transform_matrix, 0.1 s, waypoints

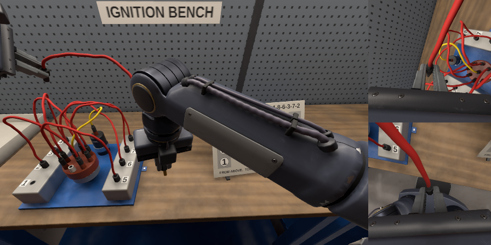R 298 55 1123, 15 9 -98, 32 -95 -4, 14. L 457 384 1305, 72 -11 -69, -69 -23 -68, 13. Base. Camera 59 2 1433, 80 1 -60, 1 -100 0
right matrix: 0.936 0.317 0.153 0.298 0.306 -0.948 0.090 0.055 0.174 -0.037 -0.984 1.123; gripper: 0.014
left matrix: 0.087 -0.691 0.718 0.457 -0.967 -0.233 -0.108 0.384 0.241 -0.684 -0.688 1.305; gripper: 0.013
base: 0.000 0.000 0.000

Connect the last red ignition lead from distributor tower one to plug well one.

right matrix: 0.926 0.325 0.193 0.286 0.310 -0.945 0.103 0.067 0.215 -0.035 -0.976 1.142; gripper: 0.000
left matrix: 0.196 -0.672 0.714 0.393 -0.904 -0.405 -0.133 0.437 0.379 -0.620 -0.687 1.311; gripper: 0.000
